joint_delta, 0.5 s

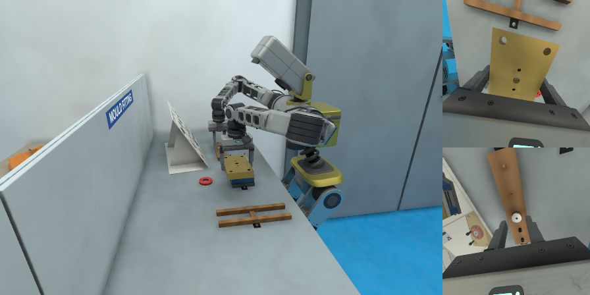R joints 118 57 -120 123 -80 78 -29, 364 -227 65, 0 0 -100, -100 0 0, 39. L joints 120 53 -108 123 -72 87 -24, 354 193 130, 0 1 -100, 100 -1 0, 96. Torso joints 357. Base. Camera 524 1054 568, -12 -92 -38, -99 14 -3

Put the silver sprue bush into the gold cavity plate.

R500501500501499499500500 L502305549496552444677490 B500500500
